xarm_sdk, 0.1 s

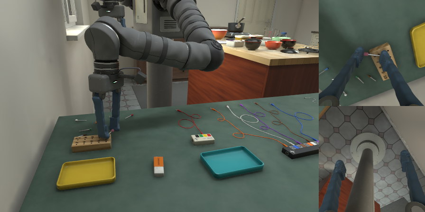R 290 178 211, 0 0 -100, 78 -62 0, 124. L 404 584 36, 6 6 -100, 70 71 8, 36. Camera 486 1138 336, -36 -85 -39, -92 39 1
right.set_servo_cartesian([290.3, 177.9, 210.5, -179.9, 0.0, 51.4])
right.set_gripper_position(850)
left.set_servo_cartesian([404.4, 584.1, 36.4, 175.3, 0.0, 135.3])
left.set_gripper_position(246)

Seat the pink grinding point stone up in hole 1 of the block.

left.set_servo_cartesian([404.4, 584.3, 35.9, 175.2, 0.0, 134.8])
left.set_gripper_position(349)
